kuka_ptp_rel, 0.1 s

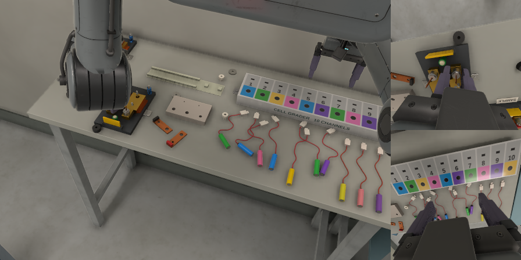R joints -9 2 -15 102 -4 -93 19, 367 -154 185, 0 0 -100, 0 -100 0, 94. L joints -24 -4 37 89 -28 -65 149, 179 420 47, 0 0 -100, 35 94 0, 26. Torso joints 751. Base. Camera -435 -39 819, 61 20 -77, 33 -94 2

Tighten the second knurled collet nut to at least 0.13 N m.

L: PTP_REL {A1 -0.11, A2 0.06, A3 -0.45, A4 0.04, A5 0.67, A6 0.04, A7 0.11}
